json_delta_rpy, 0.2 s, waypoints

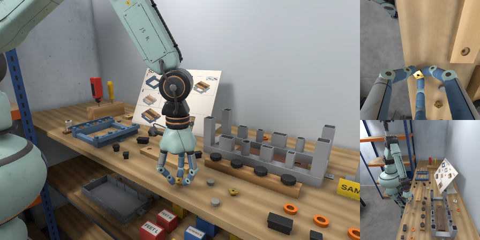R 286 -398 26, 0 -1 -100, 86 -51 0, 16, tips 0 -18 146, 11 6 144, -14 10 145. Base. Camera -107 -726 354, 74 60 -30, 63 -78 -2

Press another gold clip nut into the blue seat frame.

{"arm": {"position": {"x": 6.3, "y": 18.5, "z": 18.5}, "rotation": {"roll": 0.3, "pitch": -0.1, "yaw": 6.6}, "grip": 0.01, "thumb": {"thumb_x": 0.0, "thumb_y": 7.0, "thumb_z": -3.0}, "index": {"index_x": -2.3, "index_y": -1.1, "index_z": -1.3}, "middle": {"middle_x": 7.2, "middle_y": -9.6, "middle_z": -5.0}}, "base": {"forward": -0.1, "left": 0.0, "turn_left": 0.0}}
